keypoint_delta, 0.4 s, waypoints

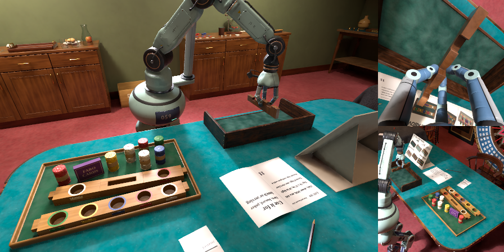R 341 422 907, -2 100 -1, 94 2 34, 16, tips 0 -14 149, 13 12 147, -13 12 147. Base. Camera 558, -1 51 86, 100 2 0

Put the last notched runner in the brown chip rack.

R621518557517501505489500494t500525485i493483493m507483493 B500500500
